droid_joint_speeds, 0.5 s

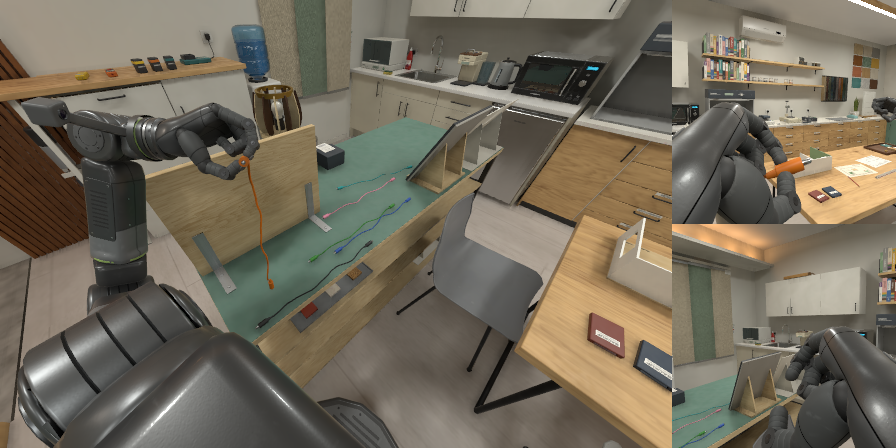R joints 23 46 37 117 98 -75 22, 383 -332 453, 38 79 -49, 78 1 62, 15, tips 17 25 107, 17 68 108, 6 43 75, -10 40 66, -22 39 60. L joints -7 52 65 124 136 -78 13, 228 315 448, 10 -87 -49, -74 26 -61, 1, tips 18 -35 106, 19 -56 108, 7 -45 62, -10 -44 55, -22 -42 50. Torso joints 372. Base. Head 35 44. Camera 58 47 609, 59 41 -69, 57 -82 0

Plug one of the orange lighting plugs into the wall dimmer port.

[0.00, 0.00, 0.00, 0.00, 0.00, 0.00, 0.00, 0.84, 0.000, 0.000, 0.000, 0.000, 0.000, 0.000, 0.000, 0.000, 0.000, 0.000, 0.000, 0.000, 0.000, 0.000, 0.000, 0.01, 0.01, 0.00, -0.01, 0.02, -0.01, 0.00, 1.00, -0.001, 0.005, 0.003, -0.001, -0.004, 0.003, 0.000, 0.000, 0.000, 0.000, 0.000, 0.000, 0.000, 0.000, 0.000, 0.000, 0.000, 0.000, 0.000, 0.00, 0.00]
